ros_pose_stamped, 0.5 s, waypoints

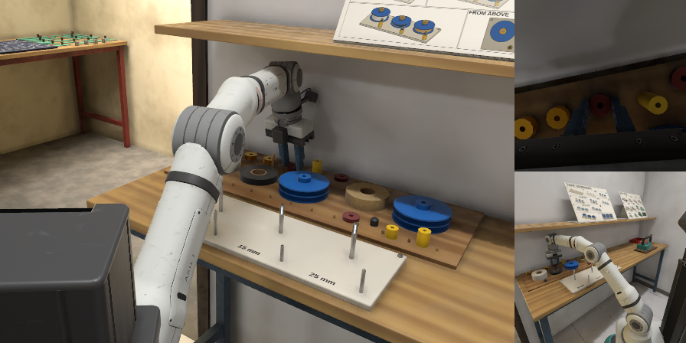R 673 -317 16, 16 -17 -97, -72 -69 0, 33. Base. Camera -397 -123 438, 92 -9 -38, -9 -100 3
pose: {position: {x: 0.6733, y: -0.3169, z: 0.0156}, orientation: {x: 0.914, y: -0.388, z: 0.110, w: 0.049}}
gripper: {position: 0.0334}
base: {forward: 0.0000, left: 0.0000, turn_left: 0.000}

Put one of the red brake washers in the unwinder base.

pose: {position: {x: 0.6697, y: -0.3154, z: 0.0275}, orientation: {x: 0.913, y: -0.388, z: 0.116, w: 0.050}}
gripper: {position: 0.0221}
base: {forward: 0.0003, left: 0.0000, turn_left: 0.000}
